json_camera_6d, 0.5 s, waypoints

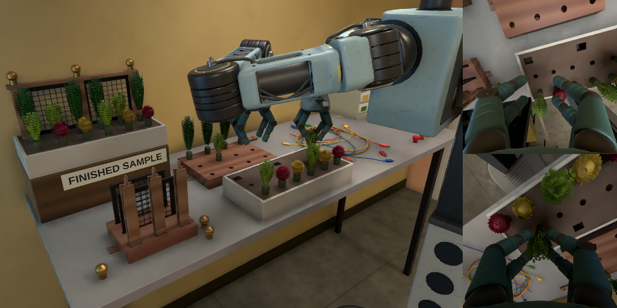R 247 -60 1096, 0 91 41, -99 5 -11, 21, tips 19 -19 131, 19 19 131, -19 19 131, -19 -19 131. L 59 -49 977, 0 91 41, 93 -15 34, 39, tips 19 28 131, 19 -27 131, -19 -27 131, -19 27 131. Base. Camera 552, 0 -91 -41
{"right": {"position": [0.247, -0.060, 1.096], "rotation": [0.121, 0.410, -0.904, -0.993, 0.052, -0.109], "gripper": 0.021, "thumb": [0.019, -0.019, 0.131], "index": [0.019, 0.019, 0.131], "middle": [-0.019, 0.019, 0.131], "ring": [-0.019, -0.019, 0.131]}, "left": {"position": [0.059, -0.049, 0.977], "rotation": [-0.375, -0.384, 0.844, 0.927, -0.155, 0.341], "gripper": 0.039, "thumb": [0.019, 0.028, 0.131], "index": [0.019, -0.027, 0.131], "middle": [-0.019, -0.027, 0.131], "ring": [-0.019, 0.027, 0.131]}, "base": [0.000, 0.000, 0.000]}

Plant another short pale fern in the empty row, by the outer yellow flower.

{"right": {"position": [0.247, -0.046, 1.102], "rotation": [0.121, 0.410, -0.904, -0.993, 0.051, -0.109], "gripper": 0.006, "thumb": [0.019, -0.016, 0.130], "index": [0.019, 0.014, 0.130], "middle": [-0.019, 0.014, 0.129], "ring": [-0.019, -0.013, 0.130]}, "left": {"position": [0.059, -0.049, 0.977], "rotation": [-0.375, -0.384, 0.844, 0.927, -0.154, 0.342], "gripper": 0.039, "thumb": [0.019, 0.028, 0.131], "index": [0.019, -0.028, 0.131], "middle": [-0.019, -0.027, 0.131], "ring": [-0.019, 0.028, 0.131]}, "base": [0.000, 0.000, 0.000]}
